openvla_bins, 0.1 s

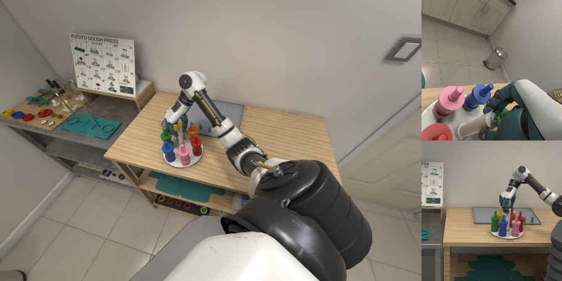R -138 -38 687, -2 64 77, -85 40 -35, 20, tips 15 25 125, 24 61 126, 7 60 126, -10 40 66, -21 39 60. Base. Head -44 50. Camera 648, 1 -64 -77

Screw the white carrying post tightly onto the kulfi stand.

128 128 128 128 128 128 11 128 132 127 128 126 127 127 126 127 128 128 126 128 128 126 128 128 128 128 128
